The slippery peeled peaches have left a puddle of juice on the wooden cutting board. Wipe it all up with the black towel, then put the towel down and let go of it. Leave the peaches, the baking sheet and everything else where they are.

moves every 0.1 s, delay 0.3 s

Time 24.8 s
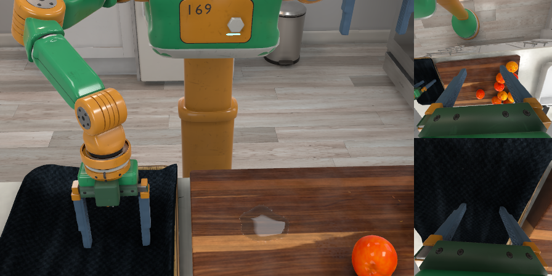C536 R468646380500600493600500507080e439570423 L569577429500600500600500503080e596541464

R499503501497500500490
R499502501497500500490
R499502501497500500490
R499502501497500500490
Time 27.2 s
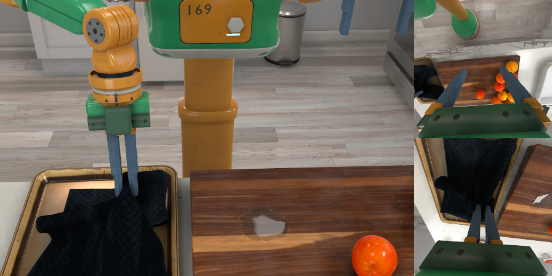C536 R475614379503597478599500514008e436554427 L569577429500600501600499503080e596541464

R533484497495488498500
R535509496494485497500
R535529495493485497500
R533540494493485497500
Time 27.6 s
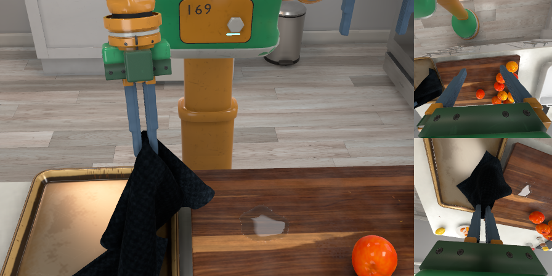C536 R486599377507596473597500526008e443547427 L569577429501600501600499503080e596540464

R532545496494485497500
R531544497494486496500
R528539498494488496500
R523533498495489497500
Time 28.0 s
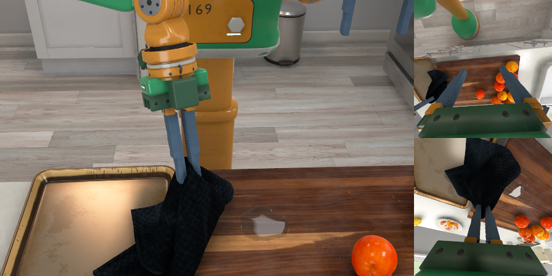C536 R500614375517593468589500546008e448554423 L569577429501600501600499503080e596540464

R517526499496493498500
R512522500
R509520501
R507518501
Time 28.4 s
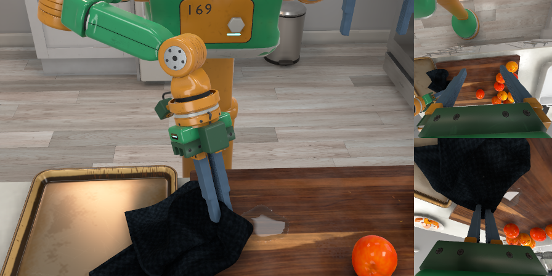C536 R510628373525590465582500558008e452563420 L569577429500600501600500503080e596540464

R504511502
R501505502
hold
hold
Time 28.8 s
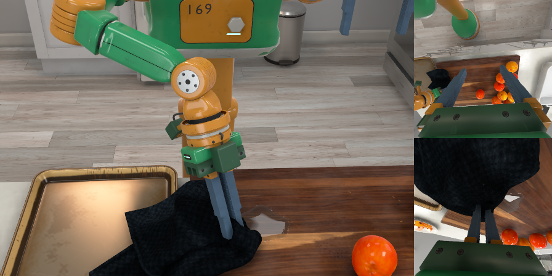C536 R513634374525590464581500558008e455566419 L569577429500600500600499503080e596540464

R503504511
R507504522
R508504535
R508504544
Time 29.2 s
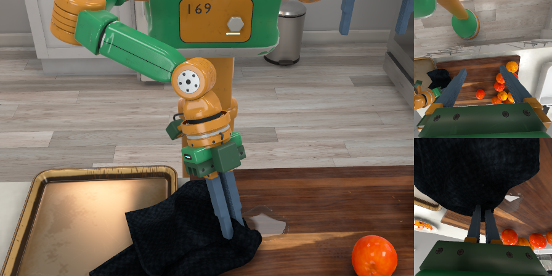C536 R514634375525590463581501558008e455566419 L569577429500600501600500503080e596540464

R508504542
R508504531
R508504509
R510504489
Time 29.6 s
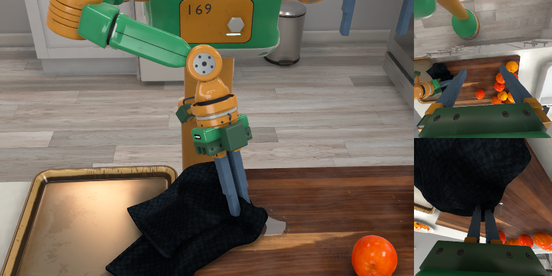C536 R518634389526589463581501558008e455564419 L569577429500600501600500503080e596541464

R512504471
R512504459
R511503460
R510503471
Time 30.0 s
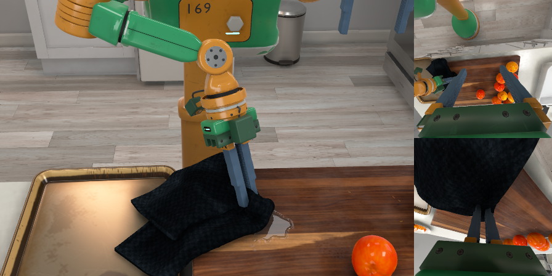C536 R522634387525590464581500558008e459565419 L568576430501600500600499503080e596540464

R509504492
R508503513 L499500500
R509503532
R509504544e500490501
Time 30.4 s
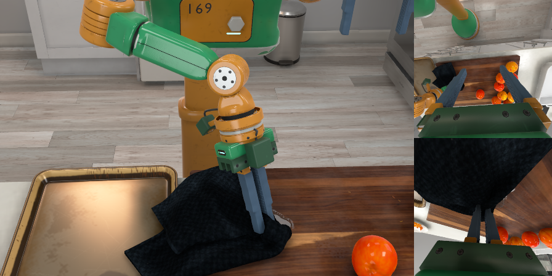C536 R526634376525590465581500558008e466568419 L569577429501600500600499503080e596540464

R509504542
R508504531
R509504510
R510504490
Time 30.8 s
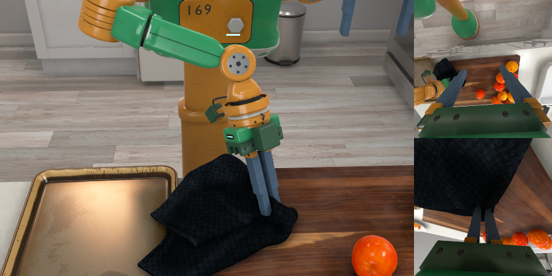C536 R530634389525589463581501558008e467564419 L569577429500600501600500503080e596541464

R511503471
R512504459
R512504460
R511503471
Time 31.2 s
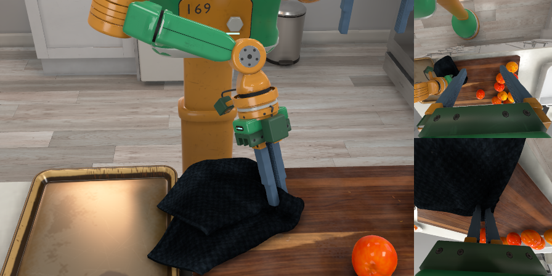C536 R533634387525590464581500558008e471565420 L568576430501600500600499503080e596541464

R509503492
R508503512
R509504531
R509504543
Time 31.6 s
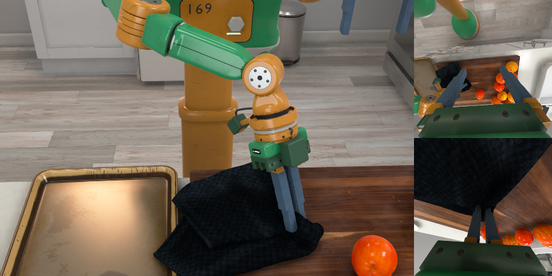C536 R538634377525590465581500558008e479570421 L569577429501600500600499503080e596541464

R508503543
R507504534
R504504520
R501504509
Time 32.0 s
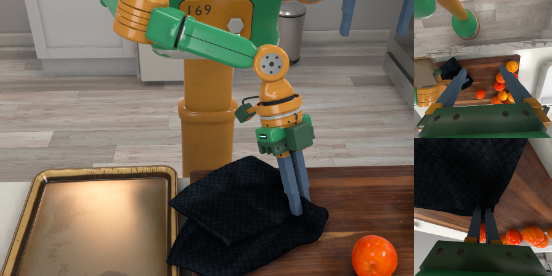C536 R541634390525589463582501558008e478565421 L569577429500600501600500503080e596541464

hold
hold
R494490502503499501500
R489474501
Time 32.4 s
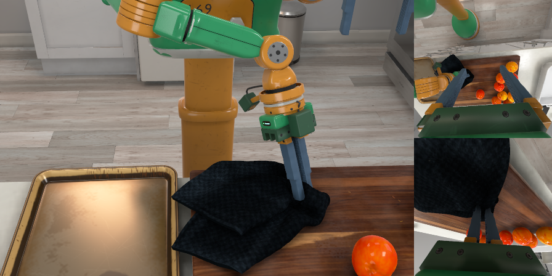C536 R543634394525589463581501558008e479565422 L569577429500600501600500503080e596541464

R483460498503498502500
R479452497504498502500
R476450496504498502500
R473451496503498503500
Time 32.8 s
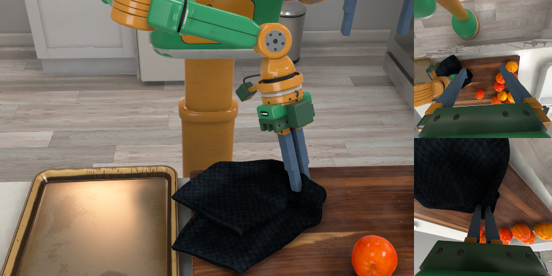C536 R540624393525591466580500559008e475560421 L569577429500600501600500503080e596541464

R468455494503498503500
R463461493504500503500
R459471492505506503500
R456479491505513503500
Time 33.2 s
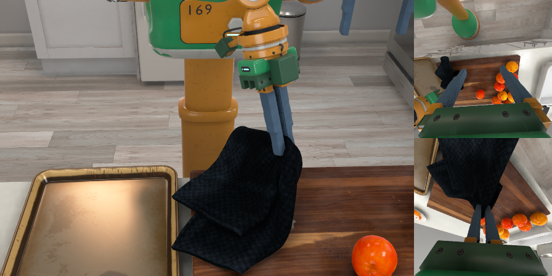C536 R529604391523593471579500562008e466550422 L569577429500600501600500503080e596541464

R451487489505517502500
R446492489505518503500
R443497488505518503500
R443499488505517503500
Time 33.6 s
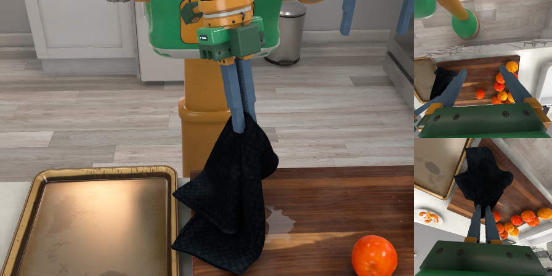C536 R511595387516595475587498550008e456547424 L569577429500600501600500503080e596541464

R443501488506517503500e480500505
R445503489506518503500
R452508491505518503500
R459515493505517503500
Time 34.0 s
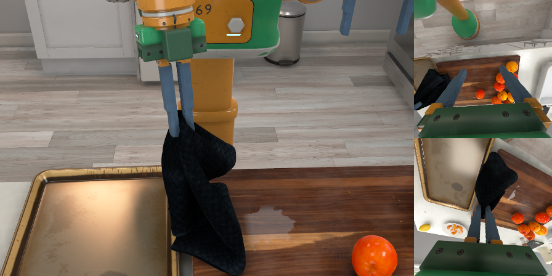C536 R489595381508598480596498527008e446547426 L569577429500600501600500503080e596541464

R465525493503512503500
R470535494
R479543496
R487547498
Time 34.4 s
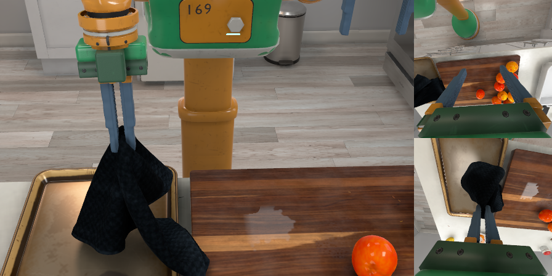C536 R471601377502599486600499505008e440551426 L569577429500600501600500503080e596541464

R494548500
R498547501
R500540502
R500531501
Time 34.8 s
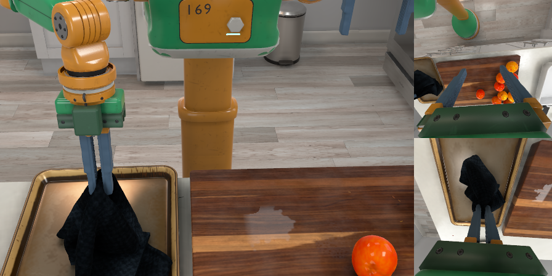C536 R465620376501599486600500504008e435560426 L569577429500600501600500503080e596541464

R499517501
hold
hold
hold
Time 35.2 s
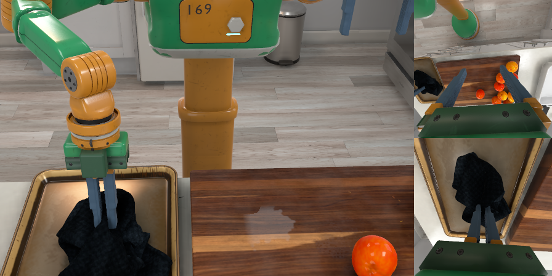C536 R465634376500599486600500504008e435566425 L569577429500600501600500503080e596541464

R500499501500500500537
R500500501
hold
hold
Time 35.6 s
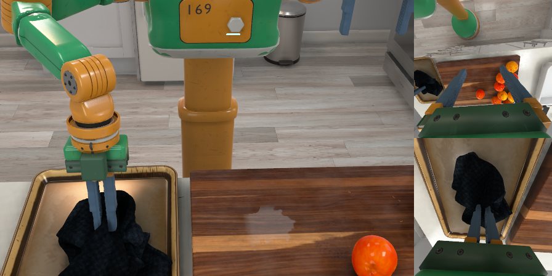C536 R465634376500599486600500504014e435566425 L569577429500600501600500503080e596541464

R500499502500500500535
R500491505
R499479508
R499466512
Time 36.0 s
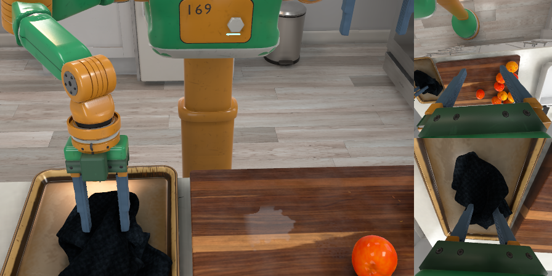C536 R465634376500599486600500505066e435566425 L569577429500600501600500503080e596541464

R499458516e494478508
R499455517
R499456517
R500463515
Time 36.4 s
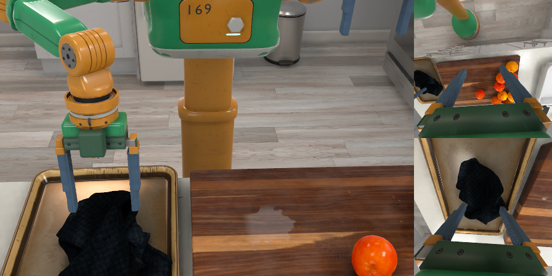C536 R465621380500599485600500504080e432560428 L569577429500600501600500503080e596541464

R500471512
R499482507
hold
hold
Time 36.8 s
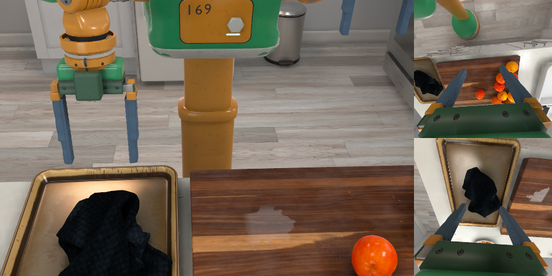C536 R465605386500599485600500504080e430553431 L569577429500600501600500503080e596541464

hold
R500500502
hold
hold
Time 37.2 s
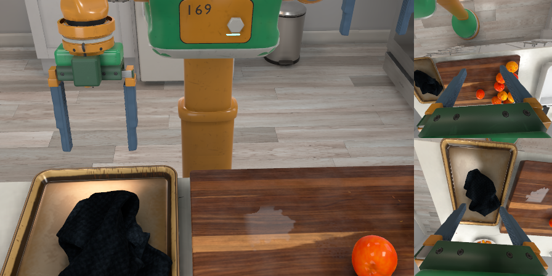C536 R465604386500599486600500504080e431552432 L569577429500600501600500503080e596541464

hold
hold
hold
hold
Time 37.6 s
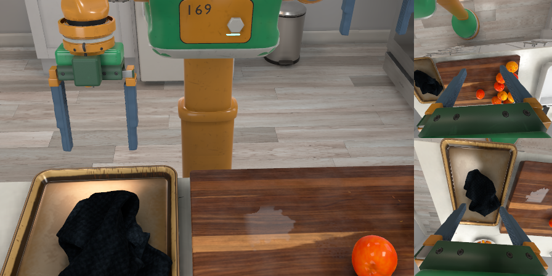C536 R465604386500599486600501504080e431552432 L569577429500600501600500503080e596541464

hold
hold
hold
hold
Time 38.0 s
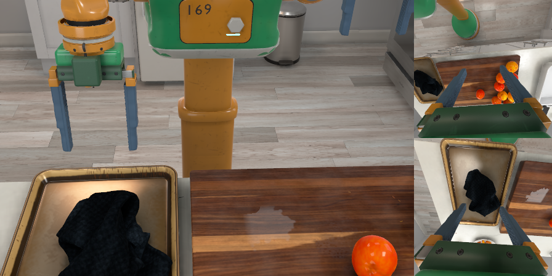C536 R465604386500599486600501504080e431552432 L569577429500600501600500503080e596541464

hold
hold
hold
hold
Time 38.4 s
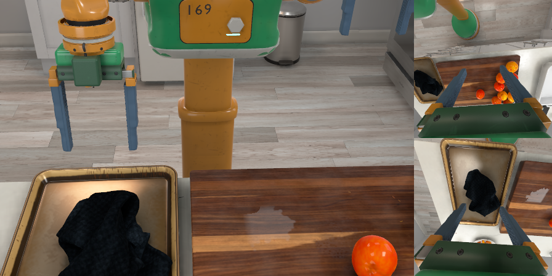C536 R465604386500599486600501504080e431552432 L569577429500600501600500503080e596541464

done
